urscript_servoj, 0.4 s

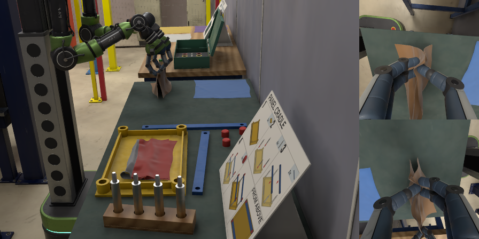R joints -25 -11 124 -16 -77 -157, 421 -96 122, 0 0 -100, -100 -1 0, 0, tips 0 -6 142, 12 7 144, -12 7 144. L joints -24 -11 119 -16 -72 -156, 428 95 92, -1 0 -100, 100 0 -1, 0, tips 0 5 141, 12 -8 145, -12 -7 145. Torso joints 717. Base. Camera 639 -1873 668, -6 91 -40, 100 5 -4
servoj([-0.4299, -0.1851, 2.1699, -0.2719, -1.3411, -2.7462]) # right
rq_move(255) # right
set_thumb([0.000, -0.006, 0.142]) # right
set_index([0.012, 0.007, 0.144]) # right
set_middle([-0.012, 0.007, 0.144]) # right
servoj([-0.4245, -0.1848, 2.0797, -0.2803, -1.2589, -2.7196]) # left
rq_move(255) # left
set_thumb([0.000, 0.005, 0.141]) # left
set_index([0.012, -0.008, 0.145]) # left
set_middle([-0.012, -0.007, 0.145]) # left
set_torso([0.717])
set_base([0.000, 0.000, 0.0000])

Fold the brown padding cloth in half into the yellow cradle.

servoj([-0.4307, -0.1656, 2.2148, -0.2692, -1.4047, -2.7631]) # right
set_thumb([0.000, 0.010, 0.133]) # right
set_index([0.012, -0.006, 0.138]) # right
set_middle([-0.012, -0.007, 0.138]) # right
servoj([-0.4279, -0.1794, 2.1811, -0.2806, -1.3568, -2.7491]) # left
set_thumb([0.000, -0.011, 0.133]) # left
set_index([0.012, 0.006, 0.138]) # left
set_middle([-0.012, 0.007, 0.138]) # left
set_base([0.000, 0.000, 0.0001])
